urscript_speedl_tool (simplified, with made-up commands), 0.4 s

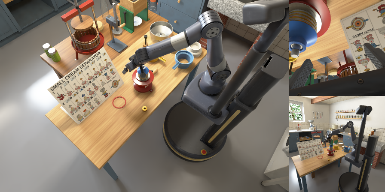R -70 929 758, -32 87 37, -75 1 -66, 108. Base. Camera 1155, 1 86 51, 100 -1 0

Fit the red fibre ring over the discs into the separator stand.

speedl(in_tool([0.081, 0.212, 0.043, 0.03, -0.26, 0.07]), a=5)
rq_move(5)
set_base([0.000, 0.000, 0.000])
